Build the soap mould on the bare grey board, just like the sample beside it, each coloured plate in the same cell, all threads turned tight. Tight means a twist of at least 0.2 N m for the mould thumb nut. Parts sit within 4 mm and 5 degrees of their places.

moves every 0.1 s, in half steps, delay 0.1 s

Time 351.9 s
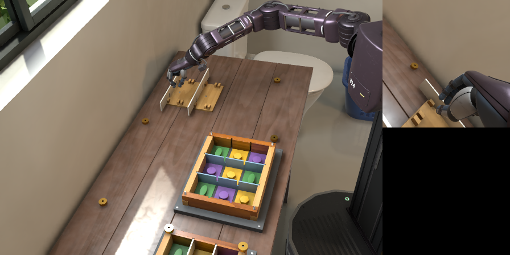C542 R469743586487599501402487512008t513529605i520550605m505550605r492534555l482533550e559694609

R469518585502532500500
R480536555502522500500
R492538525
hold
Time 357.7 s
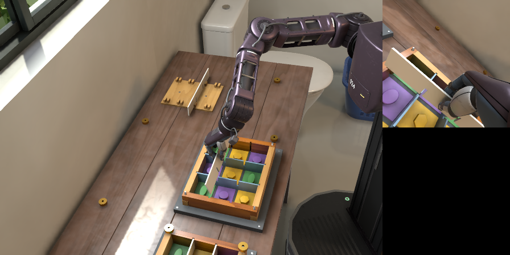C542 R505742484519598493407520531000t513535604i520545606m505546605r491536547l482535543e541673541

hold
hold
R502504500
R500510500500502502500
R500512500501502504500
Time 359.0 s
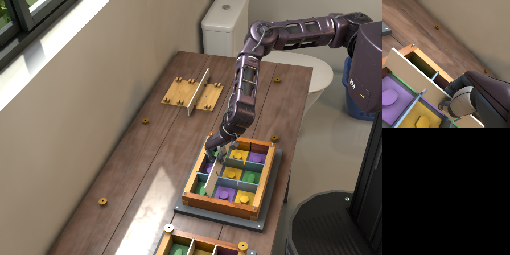C542 R504746485516598493407518532000t513535604i520545606m505546605r491536547l482535543e541675540

R502504499504500509500
R507504498508500518500
R511504497510500527500e508480475
R514506495510500533500
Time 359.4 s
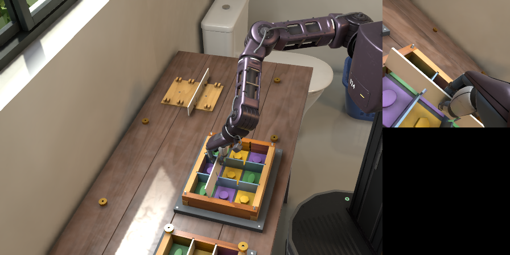C542 R505747485508600496406509532000t513535604i520545606m505546605r491536547l482535543e541675539

R514506495511500531500
R509504496507500522500
hold
hold
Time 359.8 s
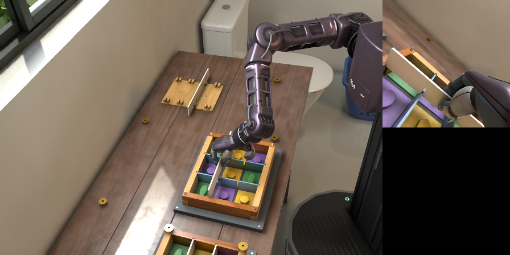C542 R506747484490599502406490532000t513535604i520545606m505546605r491536547l482535543e543673534

hold
hold
hold
R504502501
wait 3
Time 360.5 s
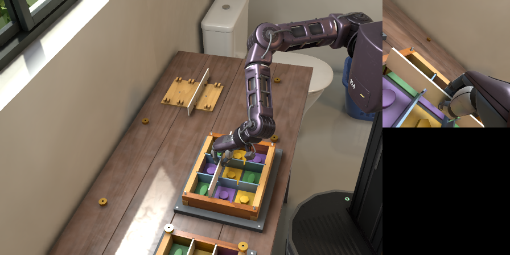C542 R506747484490599502406490532000t513535604i520545606m505546605r491536547l482535543e543673534

R502502499
R502502499501500502500e499502506
R502506499t507538473i494476486m498481488e497510503
R502512500503502505500e498516501
R502524500
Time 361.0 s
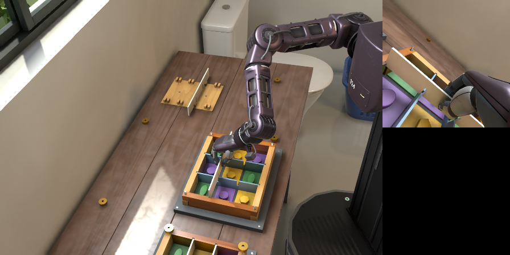C542 R506748484489599503406489532000t513535604i520545606m505546605r491536547l482535543e542675534

R502532500
R502534499
R502532499
R502526500
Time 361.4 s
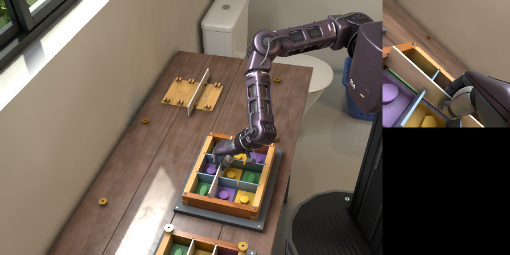C542 R506753484488599503406487533000t513535604i520545605m505546605r491536547l482535543e542680533

R502518500
R502510500
hold
hold
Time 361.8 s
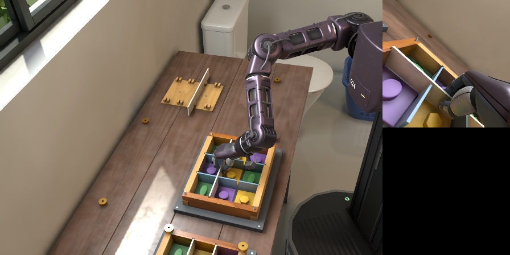C542 R506756484487599503407487533000t513536604i520545605m506546605r491536547l482535543e542682533

R502510500t503522490i497487494m499489495
Rt501500500i500499500m500499500
Rt500498500i500502500m500502500
Rt500496500i500504500m500504500
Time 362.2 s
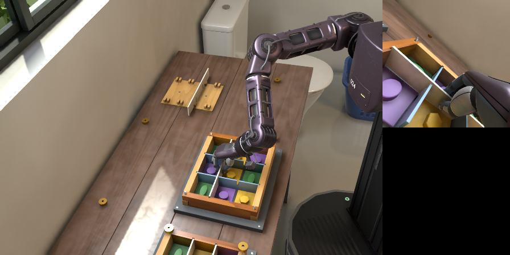C542 R506756484487599503407487533000t513534605i520546606m506546605r491536547l482535543e542682533

Ri500504499m500504499
Ri500503500m500503500
Rt500498500m499500500r500500501l500500501
Rt500498500m500499500
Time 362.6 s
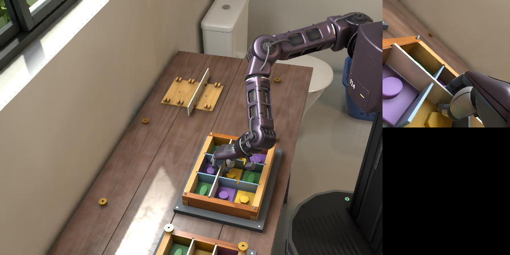C542 R506757484487599503406487533007t513531604i520550605m506551605r491536547l482535543e542683533

R502498499500498500500m500499500
R502492500502496500500r500500501l500500501
R502490500r500500501
Rr500500501l501498503
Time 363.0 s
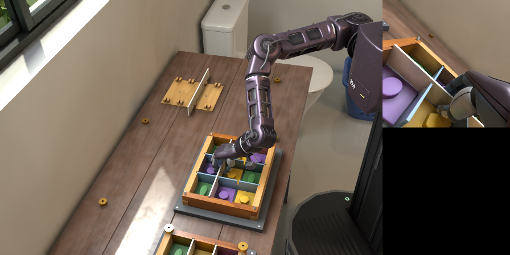C542 R506756485487599504406487531008t512529604i520551606m506550605r492536548l481535544e542682533

Rr500498503l501498503
Rr500499503l500499502
Rl500500501
Rr500500502l500500501
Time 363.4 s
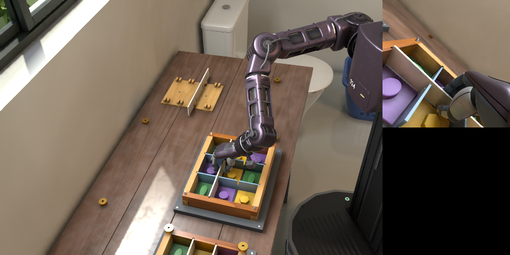C542 R506755485487599504406487531008t512529604i520551606m506550605r492534552l482533547e542681533

Rl501500501
Rr500500502l501500501
R500502500r500500502l500500501
Rl500500501
Rl500500502
Rr500500501
hold
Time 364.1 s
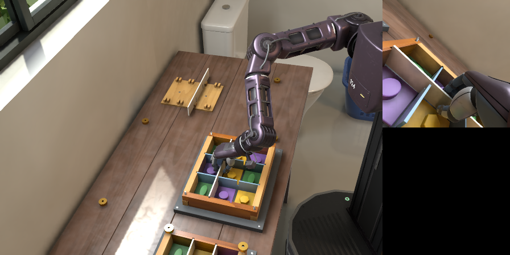C542 R506755485487599504406487531008t512529604i520551606m506550605r492534555l482533550e542682533

Rt500505500i500494499m500496500
hold
Rt500505500i500494500m500495500
Rt500501500i500498500m500495500
Rt501509497i499496498m499497498
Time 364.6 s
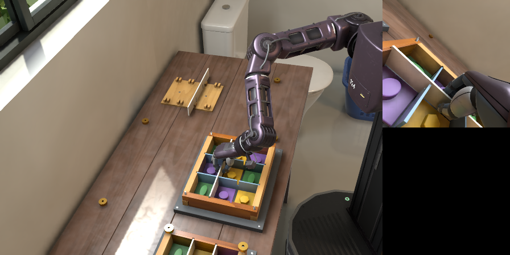C542 R506755485487599504406487531001t512532605i521546606m506546605r492534555l482533550e542682533

Rt503525488i497489495m499490494r500500498l500500498
Rt506538475i495482490m498484488l501500498
Rt507539472i495480489m498481487r500500498
R502500499i494479488r500500498l501501498
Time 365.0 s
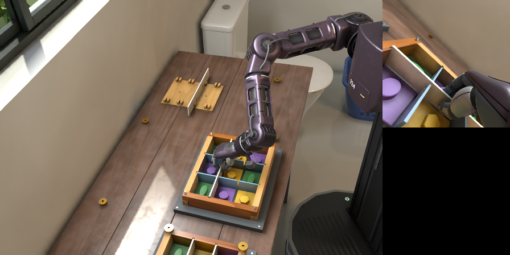C542 R506755485487599504406487531000t513535604i520545605m506545605r492534553l482533548e542682533

Rt507538474m498480487r500500498
Rt507537474r500500498l500500498
Rr500500498l500500498
hold
Rr500500498l500500498
R502500500500500498500
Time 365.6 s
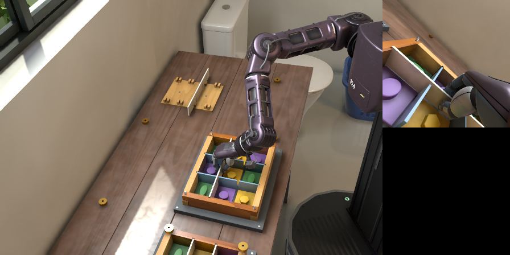C542 R506755485487599504406487531000t512535604i520545605m505545605r492534550l482533545e542681533

R500500500499500496500r500500498l500501498
R500500500498500493500
R500500498496500493500
R500500498498500491500r500501499l500501499e500486502
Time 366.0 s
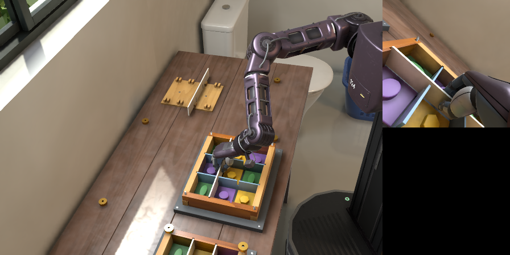C542 R506755485491600503405491531000t512535604i520545605m505545605r492534548l482534543e542681534

R500500500498500491500
R500500500498500493500e500484502
R502500500498500493500e499488506
R502498500498500493500r499501499e499488506
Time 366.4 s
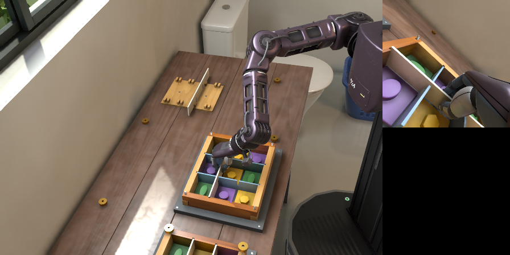C542 R506755485496600501405496531000t512535604i520545605m505545605r492535547l482535542e542680535

R500500500498500493500
R500500498
R502500499499500498500
hold
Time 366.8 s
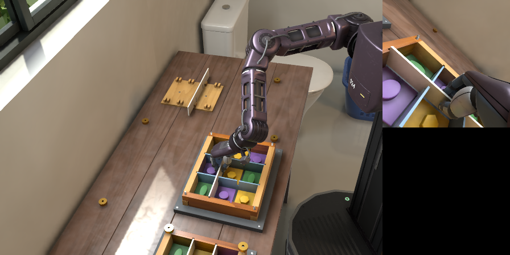C542 R506755485500600500405500532000t512535604i520545605m505545604r491536547l482535542e542680535

hold
hold
R502504499
R502508499
R502512499
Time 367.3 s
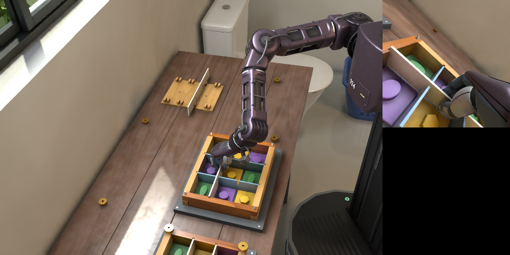C542 R506755484500600500405500532000t512535604i520545605m505545604r491536547l482535542e541680536

R502512499
R502510499
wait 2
Rt503521490i497489495m499490495
Rt501500500i500499500m500499500
Rt500498500i500502500m500502500
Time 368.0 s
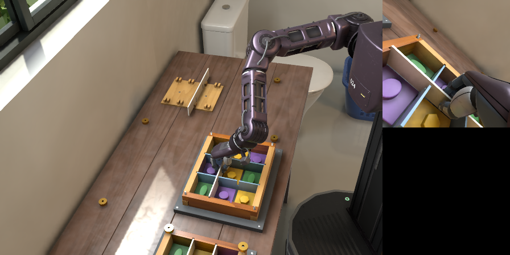C542 R506756484500600499405500532000t512535604i520545605m505545604r491536547l482535542e542681535

Rt500497500i500504500m501504500
hold
hold
Rt500498500r500500501l500500501
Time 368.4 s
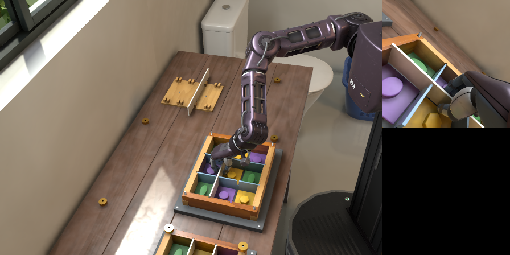C542 R506757484500600500405500531004t512531604i520548605m505549605r491536547l482535542e542681535

Rt500498500r501497503l500498504
R502500500503500505500i500501500r500498505l500499503
R502496499505500512500r500499503l501498505
R504494499506500518500r500500502
R506492499505500520500m500501500r500501503l500500502
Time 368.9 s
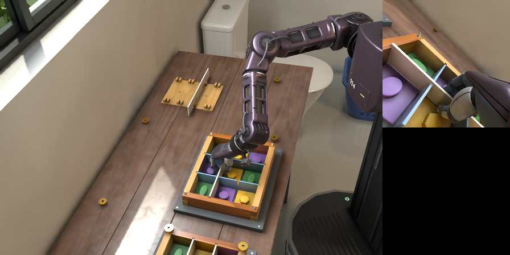C542 R506756484497600501405497531008t512529604i520550605m505549605r491534551l482534546e542681534

R506496499504500516500i499500500l500500502
Rr500501503
Rr500500502
hold
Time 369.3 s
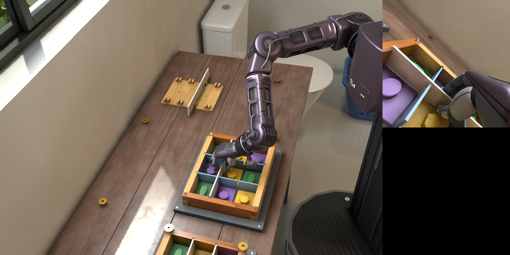C542 R506755484487599504406486531008t512529604i520550605m505550605r492535554l482533549e543680532

Rr500499501
hold
hold
Re497502512
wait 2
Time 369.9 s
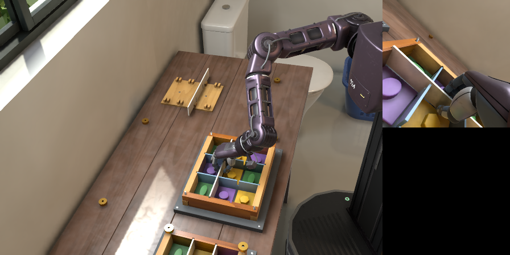C542 R507755485487599504406487531008t512529604i520550605m505550605r492534556l482533550e542681533

hold
hold
Rt500504500i500496500m500496500
hold
Ri500496500m500496500
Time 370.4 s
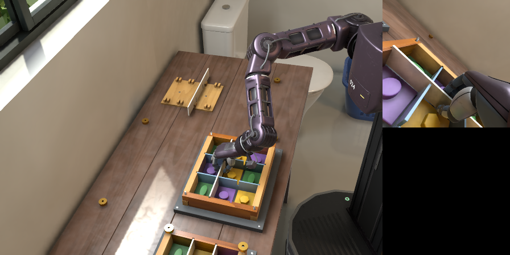C542 R506755485487599504406486531005t512531604i520548605m505548605r492534556l482533550e542681533

Rt500503500i500495500m500496500
Rt501506498i499497499m500497499
Rt503522489i498489494m499490494r500500498l501500499
Rt506535478i496482490m498483489l501500498
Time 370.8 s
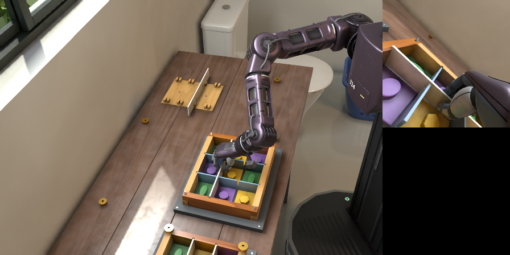C542 R506755485487599504406486531000t512533604i520546606m505546605r492534556l482533550e542681533

Rt507537474i496480489m498482488r500500497
Rt506536475i495480489m498481488l501500498
Rr500500498l500500498
Ri496479489r500500498
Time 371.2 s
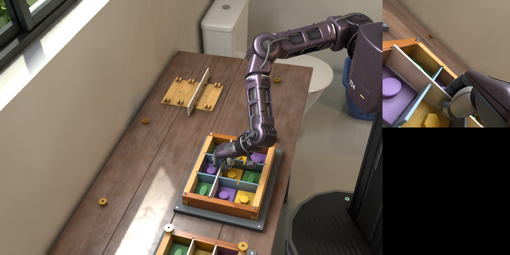C542 R506755485487599504406486531000t512536603i519546605m506546605r492534553l483533547e542681533

Rr500500498l500500498
hold
Rr500500498l500501498
R502500499500500498500
R502500499499500496500
R500498500498500493500m498481487r500501498l500501499e500482502
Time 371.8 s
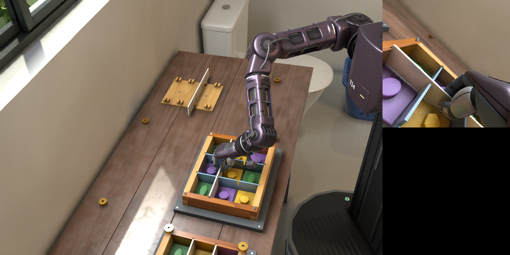C542 R506755485487599504406487531000t512536603i519546605m506546605r492533550l482534544e542681533

R500498500498500493500e500480500
R502496500498500493500e499482504
R502498500498500491500e498488508
R500498500498500491500
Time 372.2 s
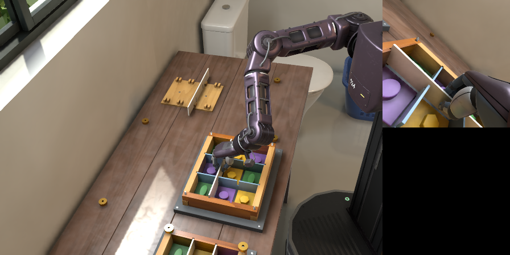C542 R506755485492600502405492531000t512536603i519546605m505546605r492534548l482535543e542679534

R500498500498500493500r500501499
R502498500498500493500
R502498500498500491500
R500498500498500493500
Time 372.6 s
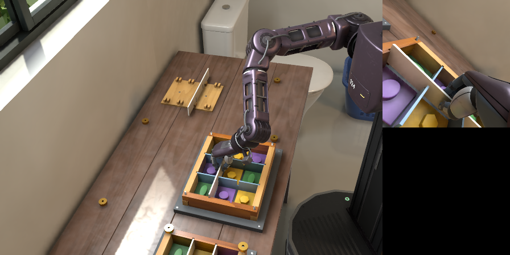C542 R506754485497600501405497531000t512535603i519545605m505546604r492535547l482535543e542679535

hold
hold
hold
R502504500
R502510500
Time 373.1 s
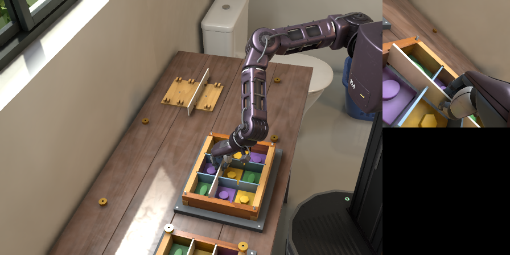C542 R506754485500600500405500531000t512535603i519545605m505545604r492535547l482535543e541679536

R502516500
R502516499
R502512499
hold
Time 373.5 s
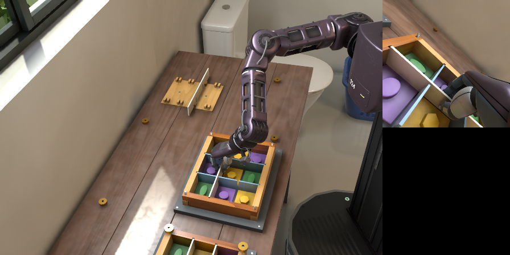C542 R506756485500600500405500531000t512535603i519545605m505545604r492535547l482535543e541680536

hold
Rt503520491i498489495m499490495
Rt499500500i500499500m500499500
Rt500498500i500502500m500502500
Rt500498499i500504500m501503500
